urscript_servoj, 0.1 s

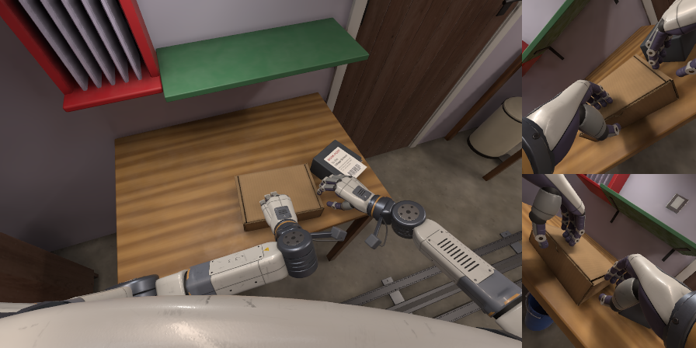R joints 3 45 -33 94 114 -22 -77, 480 -171 66, 30 43 -85, 60 62 52, 30, tips 15 24 125, 21 69 126, 4 70 125, -12 70 122, -27 72 109. L joints 14 6 -70 100 -37 -92 81, 414 -35 74, 25 7 -97, -93 -25 -26, 45, tips 15 -17 124, 21 -77 125, 4 -77 125, -13 -78 122, -27 -80 109. Torso joints 774. Base. Head 3 57. Camera 119 4 732, 55 3 -84, 6 -100 0
servoj([0.0472, 0.7805, -0.5820, 1.6450, 1.9877, -0.3817, -1.3449]) # right
rq_move(175) # right
set_thumb([0.015, 0.024, 0.125]) # right
set_index([0.021, 0.069, 0.126]) # right
set_middle([0.004, 0.070, 0.125]) # right
set_ring([-0.012, 0.070, 0.122]) # right
set_little([-0.027, 0.072, 0.109]) # right
servoj([0.2371, 0.1008, -1.2142, 1.7381, -0.6489, -1.6138, 1.4124]) # left
rq_move(134) # left
set_thumb([0.015, -0.017, 0.124]) # left
set_index([0.021, -0.077, 0.125]) # left
set_middle([0.004, -0.077, 0.125]) # left
set_ring([-0.013, -0.078, 0.122]) # left
set_little([-0.027, -0.080, 0.109]) # left
set_torso([0.774])
set_base([0.000, 0.000, 0.0000])
set_head([0.0551, 0.9934])

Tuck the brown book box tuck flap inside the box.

servoj([0.0538, 0.7931, -0.5894, 1.6549, 1.9813, -0.3749, -1.3255]) # right
set_thumb([0.015, 0.022, 0.124]) # right
set_index([0.020, 0.069, 0.125]) # right
set_middle([0.004, 0.072, 0.125]) # right
set_ring([-0.012, 0.072, 0.122]) # right
set_little([-0.028, 0.074, 0.109]) # right
servoj([0.2390, 0.0993, -1.2107, 1.7490, -0.6452, -1.6232, 1.4033]) # left
rq_move(142) # left
set_thumb([0.015, -0.019, 0.124]) # left
set_index([0.021, -0.075, 0.125]) # left
set_middle([0.004, -0.072, 0.125]) # left
set_ring([-0.013, -0.075, 0.122]) # left
set_little([-0.027, -0.077, 0.109]) # left
set_base([0.000, 0.000, -0.0001])
